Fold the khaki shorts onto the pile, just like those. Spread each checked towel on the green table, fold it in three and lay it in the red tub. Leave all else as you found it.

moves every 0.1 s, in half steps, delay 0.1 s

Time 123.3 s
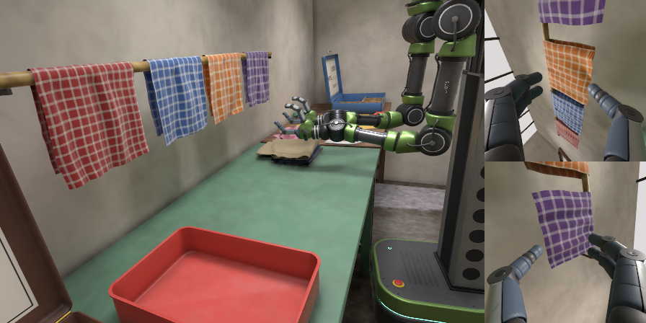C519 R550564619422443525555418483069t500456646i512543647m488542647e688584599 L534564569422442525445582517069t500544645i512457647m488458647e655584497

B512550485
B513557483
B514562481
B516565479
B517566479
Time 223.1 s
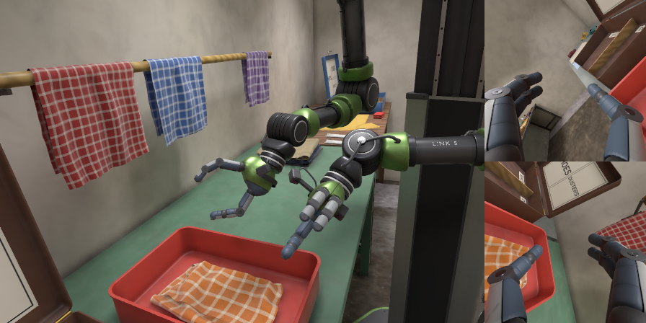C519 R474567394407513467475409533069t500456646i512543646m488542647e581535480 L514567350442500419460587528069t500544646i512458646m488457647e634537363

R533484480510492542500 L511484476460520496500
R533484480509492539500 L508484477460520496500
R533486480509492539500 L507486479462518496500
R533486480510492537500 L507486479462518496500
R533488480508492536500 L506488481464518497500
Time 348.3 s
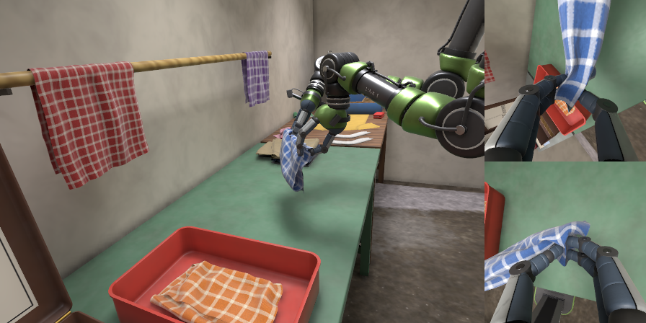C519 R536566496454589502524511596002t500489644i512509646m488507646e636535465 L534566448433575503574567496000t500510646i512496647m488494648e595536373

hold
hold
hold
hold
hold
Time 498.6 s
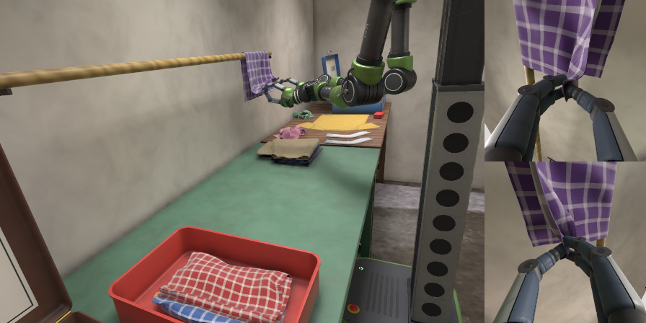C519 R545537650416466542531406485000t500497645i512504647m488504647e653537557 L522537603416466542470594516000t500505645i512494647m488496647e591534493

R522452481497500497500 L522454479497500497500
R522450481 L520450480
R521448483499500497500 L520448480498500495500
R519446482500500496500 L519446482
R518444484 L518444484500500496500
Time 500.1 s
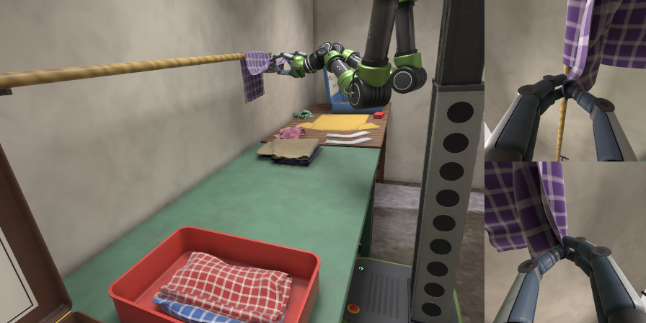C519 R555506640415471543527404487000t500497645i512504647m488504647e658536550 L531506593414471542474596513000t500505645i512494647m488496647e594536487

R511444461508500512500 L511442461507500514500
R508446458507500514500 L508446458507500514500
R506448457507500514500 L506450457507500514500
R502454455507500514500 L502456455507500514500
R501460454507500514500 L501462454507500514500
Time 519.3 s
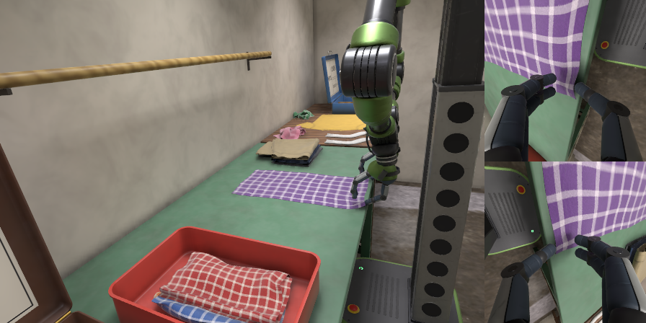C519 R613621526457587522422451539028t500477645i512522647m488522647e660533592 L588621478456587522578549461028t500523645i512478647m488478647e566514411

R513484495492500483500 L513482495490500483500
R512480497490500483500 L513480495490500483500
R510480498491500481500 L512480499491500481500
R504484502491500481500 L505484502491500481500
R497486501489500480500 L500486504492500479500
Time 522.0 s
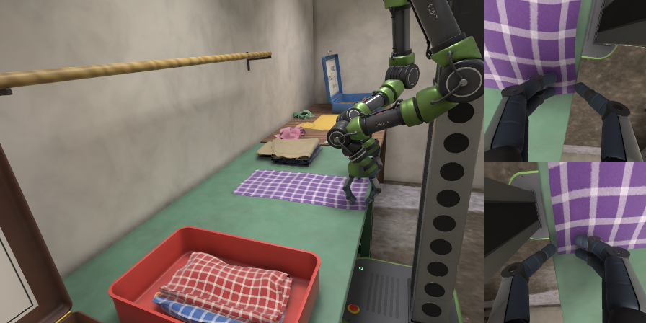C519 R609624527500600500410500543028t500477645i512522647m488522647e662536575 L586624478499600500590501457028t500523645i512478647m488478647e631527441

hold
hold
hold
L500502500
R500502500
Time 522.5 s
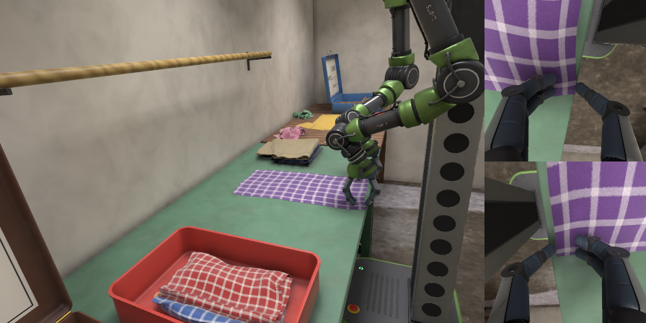C519 R609624527500600500410500543028t500477645i512522647m488522647e662536575 L586624478500600500590500457028t500523645i512478647m488478647e631527441

R500504500 L500504500
R500506500 L500506500
R500506500
L500506500
R500504500 L500506500
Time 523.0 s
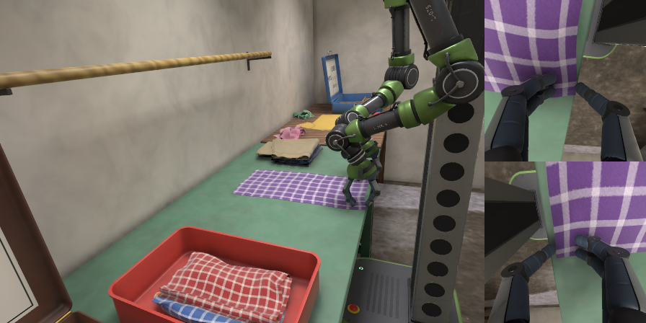C519 R609625527500600500410500543028t500477645i512522647m488522647e662536575 L586625478500600500590500457028t500523645i512478647m488478647e631527442

R500504500 L499506502
hold
Li500499500
L502504501
Lm500498501
hold
Li500498501
Rt500504500i500496500m500496500 Lt500496500i500503501m500502501
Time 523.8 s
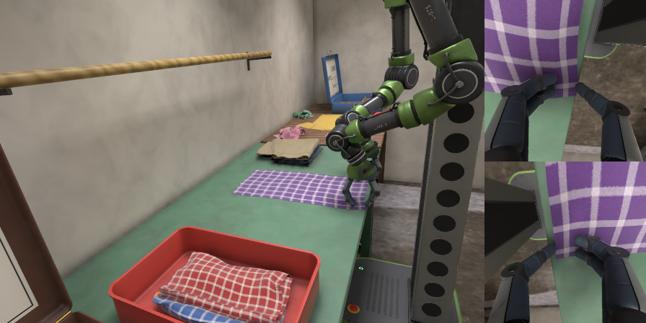C519 R609626527500600500410500543028t500477645i512522647m488522646e662536575 L586626478499600500590501457027t500523645i512479646m488479646e631528441

R497504501t500505500i500495500m500495500 L497504501i500504500m500504500
R494504504t500505500i500495500 L495504502t500495500i500504500m500504500
R493502506t500505500i500495500m500496500 L494504504t500495500i500505500m500504500
R491502505t500505500i500495500m500496500 L492504503m500504500
R491504505t500505500i500496500m500496500 L491504505t500495500i500504500
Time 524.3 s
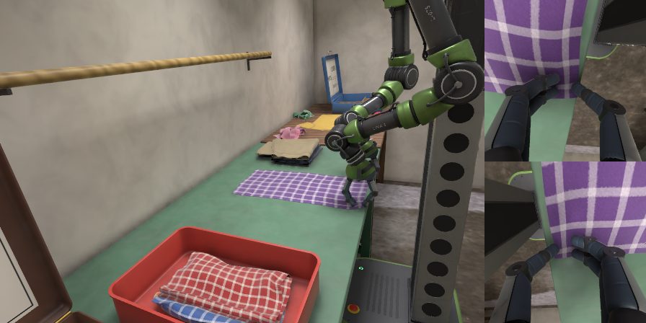C519 R608626527500600500410500543014t500484646i512515646m488515646e661536574 L585626478499600500590500457016t500517645i512484646m488484646e630528442

R490504507t500505500i500496500m500496501 L491504505t500495500i500504500m500504500
R490504507t500505500i500496501m500496501 L489504504i500504500m500503501
R490504507t500505500i500496501m500496501 L489504506t500495500i500504501m500503501
R490504507t500505500i500495500m500496500 L489504506t500495500i500504501m500503501
R490504507t500505500i500495500m500496500 L489504506t500495500i500504500m500503500
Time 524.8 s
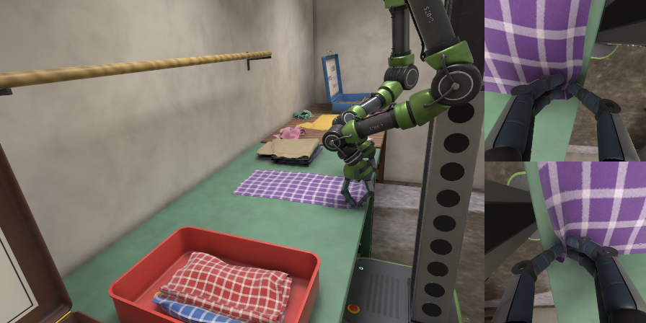C519 R606626528500600500410500543000t500491646i512508646m488508646e660537573 L583626479500600500590500457003t500511645i512491646m488491646e629529444

Rt500505500i500495500m500496500 Lt500495500i500504500m500504500
Rt500502499i500495500m500495500 Lt500495500i500504501m500503501
R497504503i500494500m500494500 Lt500495500i500504500m500503501
Ri500494499m500494499 Lt500499499i500506500m500505500
Rt500509497i500495498m500495498 L497504501i500506499m500506500
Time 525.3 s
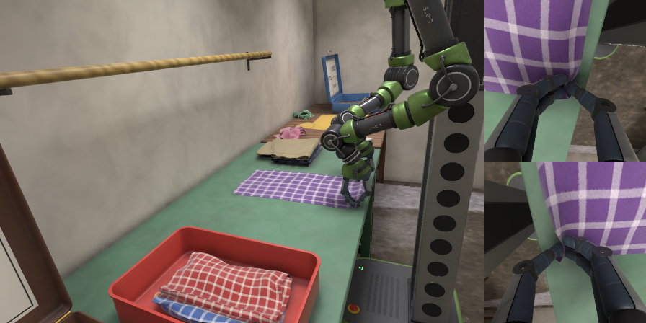C519 R605625529500600500410500543000t500488647i512504648m488505647e660537572 L582625480500600500590500457000t500510647i512494647m488494647e629529444

Rt500521490i500486493m500487493 L497504501t500496498i500502499m500502499
Rt500531482i500478487m500479488 Lt500483493i500509495m500509495
Rt500534479i500475485m500476486 Lt500472485i500518490m500516490
Rt500532479 Lt500467479i500524486m500523487
Rt500529481i500477486 Lm500522487
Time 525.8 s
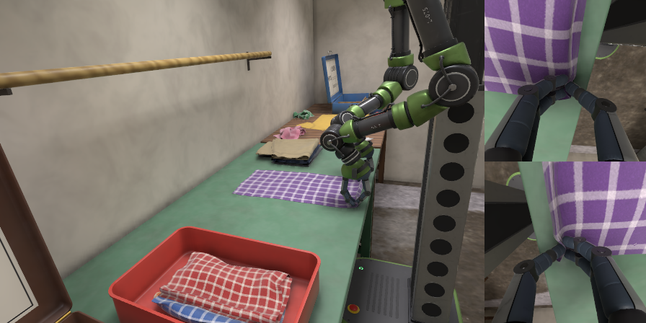C519 R605625529500600500410500543000t500493645i512503646m488504646e660537572 L582626480500600500590500457000t500507645i512496646m488497646e628529444

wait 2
R498496504503500503500 L497494501503498503500
R495488507504500506500 L494486504503498508500
R491480509506500511500 L489478504506498511500t500471481
R489474510505500513500 L489474506507500514500
R487470510507500514500 L486470507507500514500
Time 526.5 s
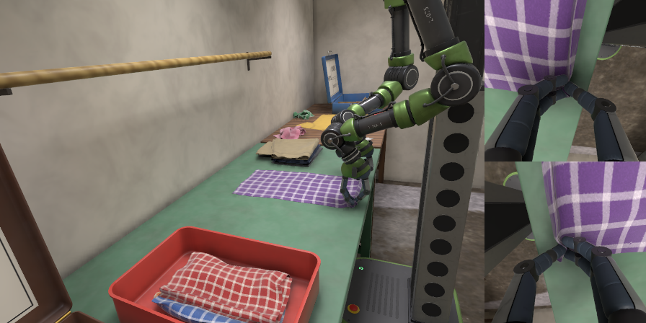C519 R604624530496600502410496543000t500493645i512503646m488504646e662536574 L581624480496600502590504457000t500506645i512496646m488497646e631528443

R484468511509500515500 L486470507506500516500
R483468510508498517500 L482466507508500517500
R482468512508498517500 L481466509508500517500
R479466513508500517500 L478464510508500517500
R476464514507500514500 L477464512507500514500
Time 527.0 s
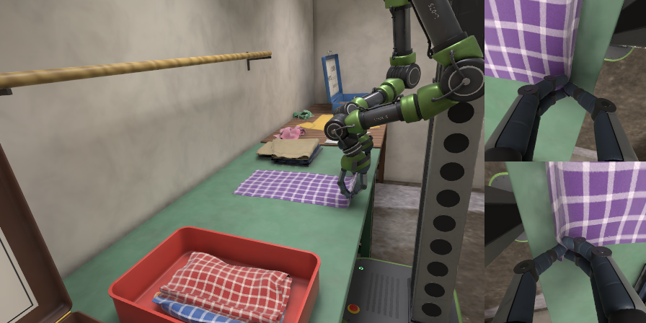C519 R600617532485599507411484542000t500493645i512503646m488504646e665536576 L577617482485599507589516458000t500506645i512496646m488497645e634525440

R474462515507500514500 L475462513507500514500
R473462516508500512500 L472462514505500513500
R471462516507500514500 L468462514507500514500
R469460517507500514500 L468462514507500514500
R467460516507500514500 L465460515507500514500
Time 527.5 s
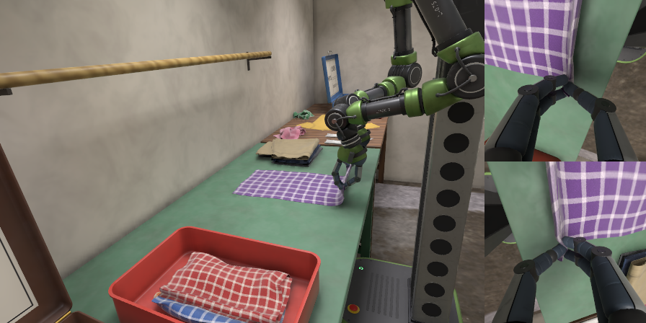C519 R594610534476597511413474541000t500493644i512503646m488503646e666535577 L571610485476596512587526459000t500506645i512496646m488497645e636524439

R466460518507500514500 L465460515506500516500
R463462519507500514500 L464462517505500513500
R461462520507500514500 L461462518505500513500
R460462522506500511500 L459462519505500513500
R457460523506500511500 L456460520506500511500
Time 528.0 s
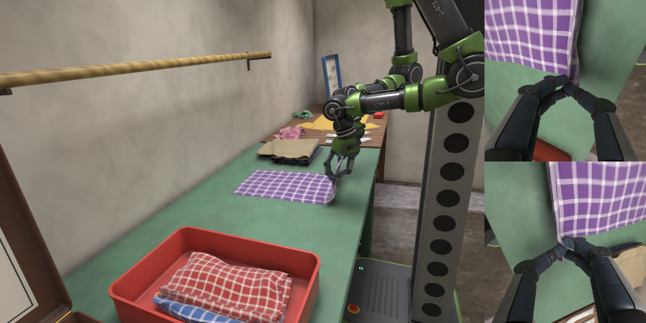C519 R587602538468593515416464540000t500493645i512503646m488503646e666535576 L564602488468593516584536460000t500506645i512496646m488497645e636524439

R456460524506500511500 L454460521506500511500
R455462524506500511500 L453462523506500511500
R452468525506500511500 L451468522504500511500
R453474523504500511500 L451474522504500511500
R452486525 L450486524
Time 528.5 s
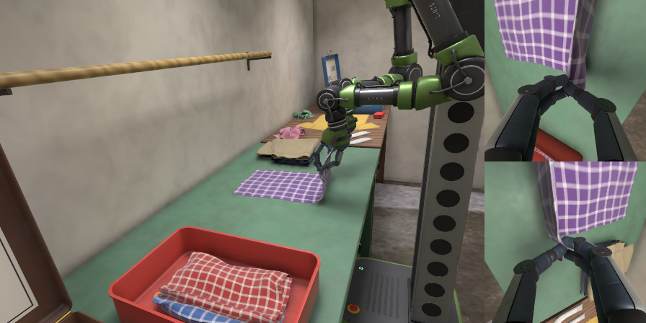C519 R578595543461590519419457539000t500493645i512503646m488503646e664536573 L555595493461590519581544462000t500506645i512496646m488497645e633527442

R452496525 L450496524
R449510526501500498500 L447510525498500499500
R448518527500500496500 L447520525497500497500
R449528526499500493500 L447528525496498494500
R451534526497500492500 L450532524497498492500
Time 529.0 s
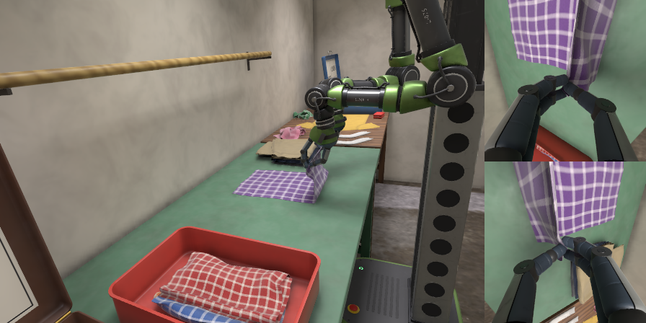C519 R568595547460590519419456539000t500493645i512503646m488503646e657537569 L545595497460589519581545462000t500506645i512496646m488498645e625532449

R452536525496500494500 L451534522497500492500
R455536524496500494500 L454536521497500492500
R460536522495498491500 L458536521495500491500
R462538521496498489500 L461538518493500490500
R465538520494500489500 L464538517494500489500
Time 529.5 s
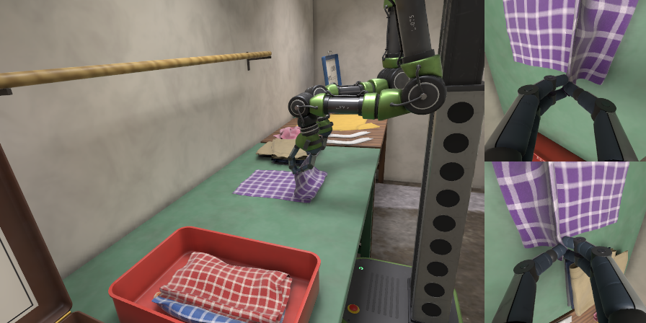C519 R558602552465592516417461540000t500493644i512503646m488503646e647538566 L535602502465592517583539461000t500506645i512496646m488497645e613536457

R466540518494500489500 L464540517494500489500
R469540517494500489500 L465540515494500489500
R469540515496500489500 L468540514494500489500
R471540516496500489500 L470540513494500489500
R474540515496500489500 L473538512496500489500
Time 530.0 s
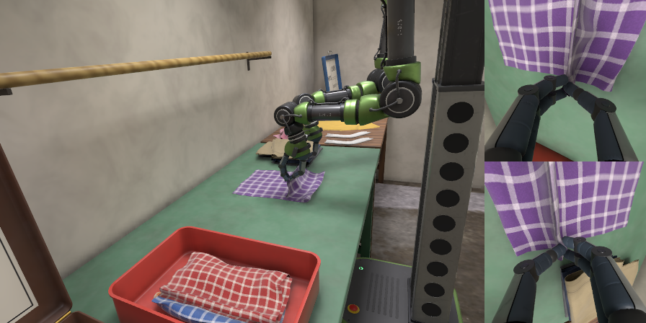C519 R552610555472595513414469541000t500493644i512503646m488503646e636537564 L528610505472595513586531459000t500506645i512496646m488497645e602538463

R476538515496500489500 L475536513496500489500
R476536514494500489500 L475534513494500489500
R476532514494500489500 L475534511494500489500
R477532512494500489500 L475532511494500489500
R480530511494500489500 L478530510494500489500
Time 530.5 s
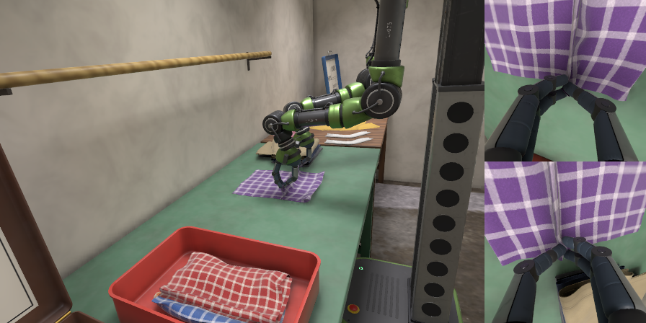C519 R546617558479597510412477542000t500493644i512503646m488503646e624536564 L523617508479597510588523458000t500506645i512496646m488497645e592538469

R482528512494500489500 L481528509494500489500
R483524510494500489500 L482526507494500489500
R485522509495500491500 L484522506495500491500
R490516507 L489514504496500494500
hold
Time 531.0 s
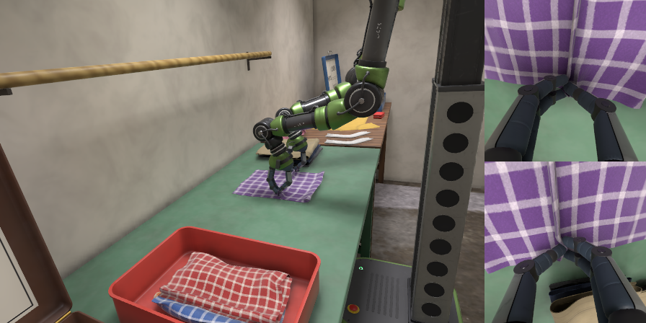C519 R542623559487599506411485543000t500494644i512503646m488503646e614533565 L519622510486599507589516458000t500506645i512496646m488497645e583537474

L500502500
hold
hold
hold
R502500501t500528482i500478487m500478487 L501500498i500523487
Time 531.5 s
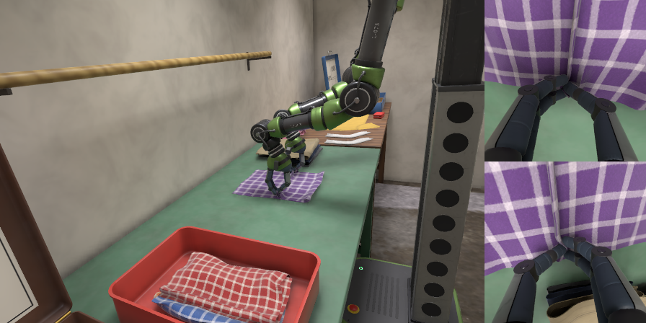C519 R542623560487599506411486543000t500494644i512503646m488503646e613532565 L519623510487599507589515457000t500506645i512496646m488497645e582537475

R499500502t500519489i500486492m500487492 L498500499t500481488i500514491m500512492
R498498504t500501497i500503498m500503498 L497500501t500500497i500497498m500496499
R498498504t500487501i500515500m500515500 L497500501t500513501i500486500m500484501
R498498504t500484502i500516501m500517501 L497498503t500517502i500484501m500482502
R497498503t500485502i500514501m500514501 L497498503t500515502i500486501
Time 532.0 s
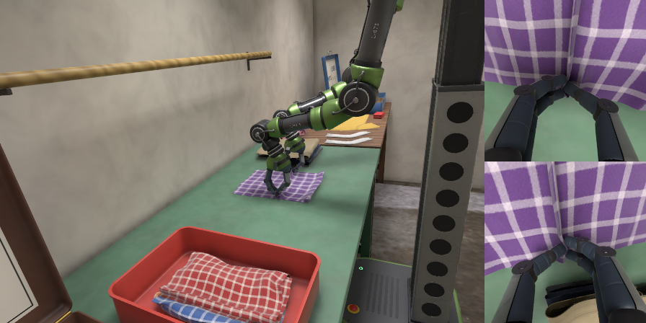C519 R541623560487599506411486543007t500487644i512511646m488511646e612532565 L518623510487599506589514458006t500512644i512488646m488489646e581537475

R495498502t500494501i500506501m500506501 L496498505t500506501i500494501m500494501
R495498502t500499500m500501500 L497498503m500499500
R495498502 L495498502t500499500
R495498502t500501500 L495498502i500501500
R494498504 L494498504
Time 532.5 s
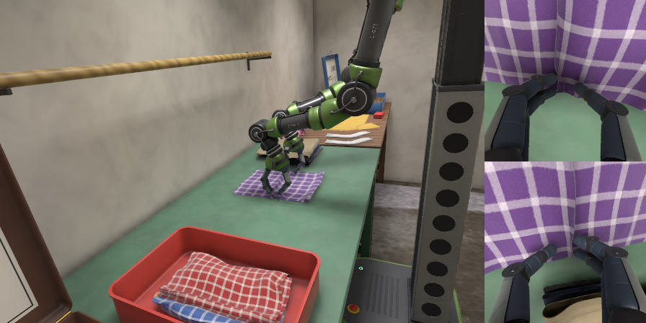C519 R540623561487599506411486543025t500478645i512520647m488520646e611531565 L517623511487599506589514458025t500522646i512479647m488480647e580536476

R493498506 L492498508
R490498509 L490498509
R487496510 L486498511
R484496511 L484498511
R483496510502500501500 L484498512499498502500
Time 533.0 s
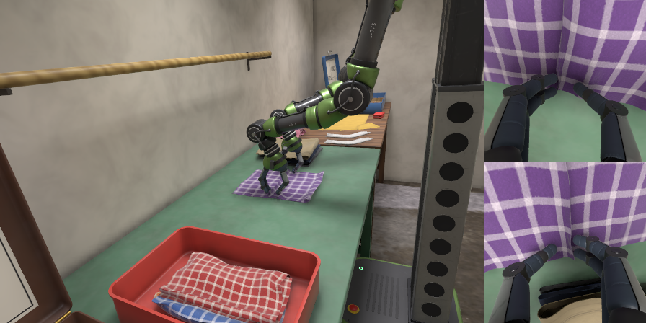C519 R538623562487599506411486543025t500479645i512520647m488520646e608530566 L514623512487599506589514458024t500521645i512480647m488480647e577536477

R482496512 L482496512501498503500
R477494512503500503500 L478494514
R476492515502500505500 L476494514502500505500
R476492515502500505500 L476492514
R481488513502500505500 L482488512502500505500
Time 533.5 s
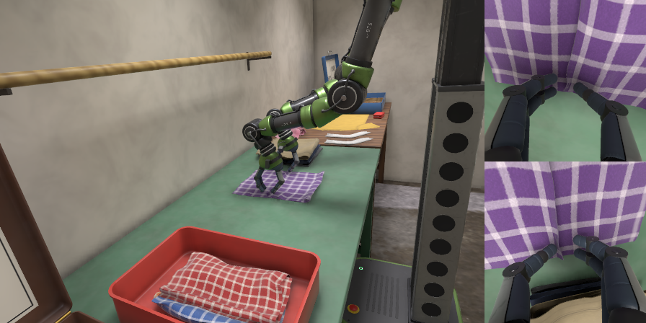C519 R533622565486599507411484542025t500479645i512520647m488520646e604528566 L510622515485599507589516458024t500521645i512480647m488480647e573535479

R488482508503500508500 L487482510503500508500
R495466502504500511500 L496466505504500511500
R505454498506500511500 L505452498506500511500
R513454495506500511500 L513452495506500511500
R519462491505500509500 L520462489505500509500
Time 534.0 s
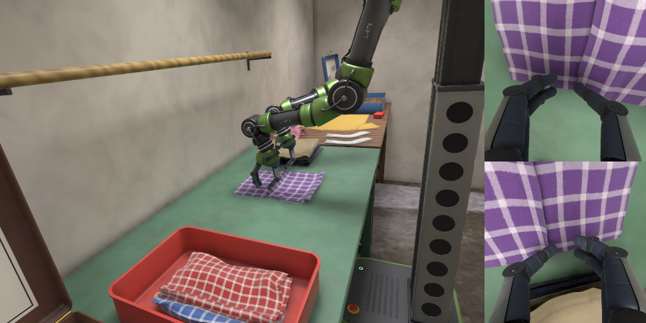C519 R531617566480597510412478542025t500479645i512520647m488520646e610531566 L508617516480598509588522459024t500521645i512480647m488480647e578536477

R530476487503500508500 L528476486503500508500
R539484480 L537484481502500505500
R551488474502500505500 L550490476502500505500
R557490470 L559490471
R564492469503500503500 L565492467503500503500
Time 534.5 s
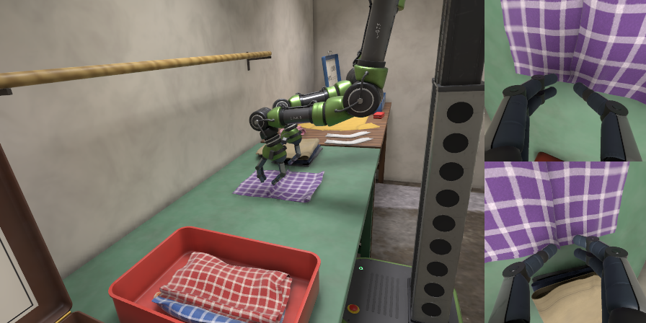C519 R537612563475596512413473541025t500479645i512520647m488520646e622535565 L514613513475596511587527459024t500521645i512480647m488480647e588538471

R567492468 L567492466503500503500
R565494467501500503500 L567496468
R562496468501500503500 L563496471501500503500
R556500472500500500500 L558500473500500500500
R553502475499500497500 L553502475497500497500
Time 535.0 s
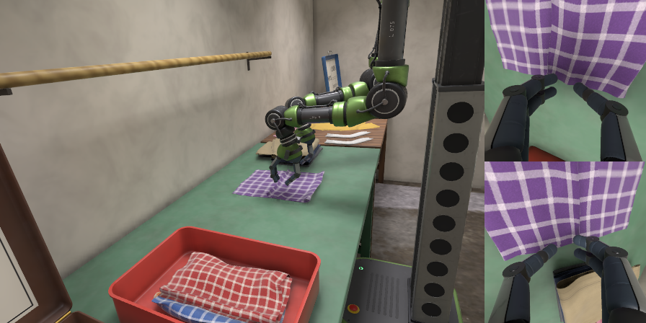C519 R550611556474596513414471541025t500479645i512520647m488520646e635537564 L527612506473596513587529460024t500521645i512480647m488480647e601538464

R550506476496500494500 L550504476496500494500
R547508477495500491500 L546508479495500491500
R545510478495500491500 L545510478495500491500
R542512479495500491500 L541512481495500491500
R541516481495500491500 L541514481497500492500
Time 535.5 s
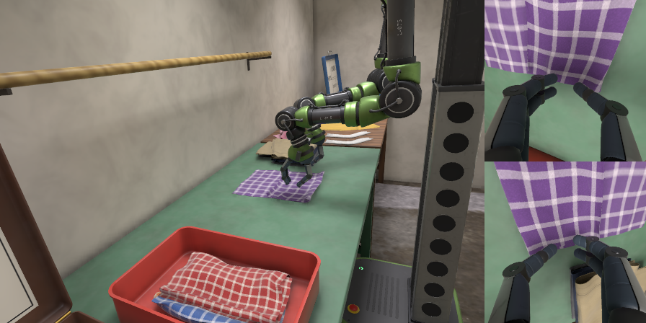C519 R559613552478597511412475542025t500479645i512520647m488520646e640538565 L536613502478597510588525459024t500521645i512480647m488480647e606537461

R540516483495500491500 L539516482497500492500
R535516485497500492500 L536516483497500492500
R532516486496500494500 L533516484496500494500
R530516487498500495500 L530516487496500494500
R527514488498500495500 L527514488498500495500
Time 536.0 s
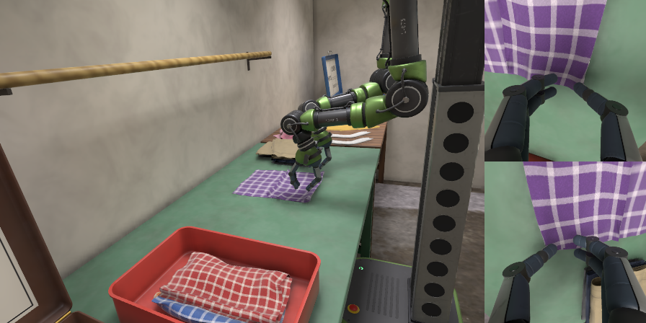C519 R566616549483598508411481542025t500479645i512520647m488520646e643538565 L543616499483598508589519459024t500521645i512480647m488480647e609537459

hold
R511504496
L505502498
hold
hold
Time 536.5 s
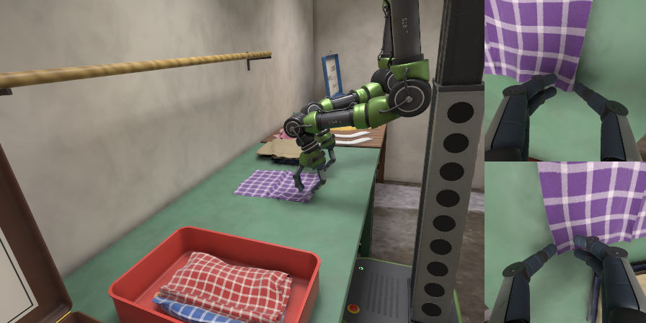C519 R569618547485599508411483542025t500479645i512520647m488520646e644538565 L546618497485599507589517458024t500521645i512480647m488480647e610537459

hold
hold
hold
R503498499 L503498499
L504498500
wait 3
R504510500494500493500 L501510498495502491500
R506522501491500485500 L499522497492502483500
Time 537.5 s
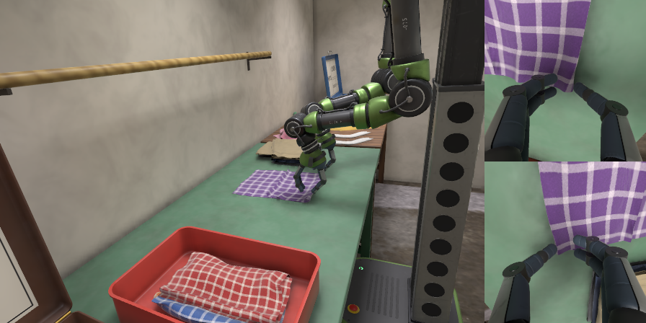C519 R569618547485599508411483542025t500479645i512520647m488520646e643538565 L546618497485599507589517458024t500521645i512480647m488480647e610537459

R507534503487500479500 L499532497488502477500
R508536506488500477500 L497534497488502477500
R507526505490500483500 L499526497492500483500
hold
hold
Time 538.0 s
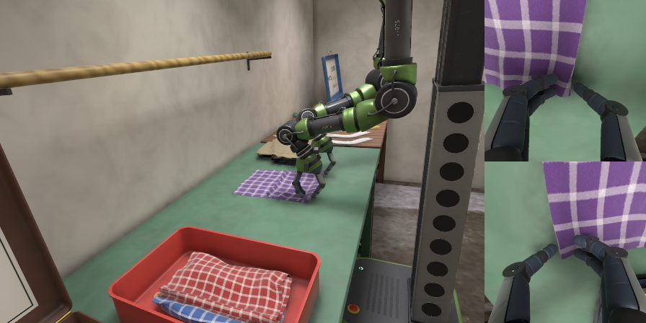C519 R570623548498600500410498543024t500479645i512520647m488520646e636538564 L546624497498600501590502457024t500521645i512480647m488480647e601538464

hold
hold
hold
R500500500
hold
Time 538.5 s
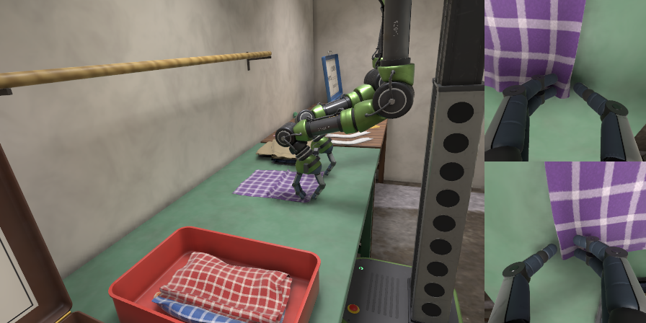C519 R571624548499600500410499543024t500479645i512520647m488520646e636537564 L546624497499600501590502457024t500521645i512480647m488480647e601538464

hold
L500498500
hold
hold
hold
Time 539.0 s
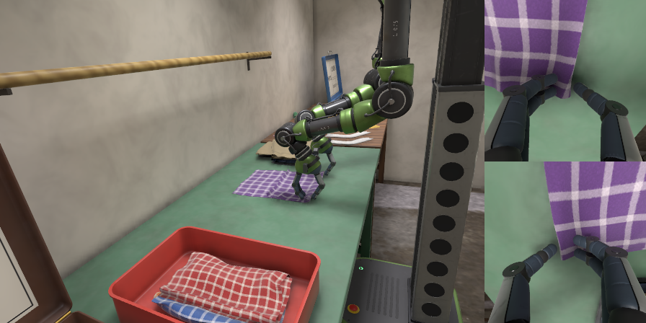C519 R570624548499600500410499543024t500479645i512520647m488520646e636537564 L546624497499600501590502457024t500521645i512480647m488480647e601538464

L502500501
L502502501498500499500
R503502499
R503504499 L503504499
R503506499 L503504499
R500506500 L503506499
R500506500 L502506501
